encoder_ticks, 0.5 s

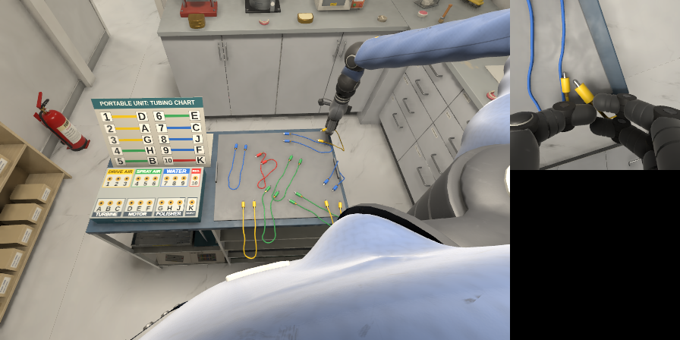R joints 83 69 -117 89 -56 -2 158, 636 -658 55, 0 0 -100, 67 -75 0, 0, tips 0 -10 158, 15 7 160, -15 5 159. Torso joints 920. Base. Head -25 58. Camera 118 -40 901, 47 -22 -85, -43 -90 0
2989,2838,713,3064,1413,2021,3847,0,0,-10,158,15,7,160,-15,5,159,920,0,0,2048,1760,2711

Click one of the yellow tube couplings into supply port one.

3029,2854,707,3089,1381,2024,3848,0,0,-8,157,15,4,159,-15,4,159,920,0,0,2048,1762,2711
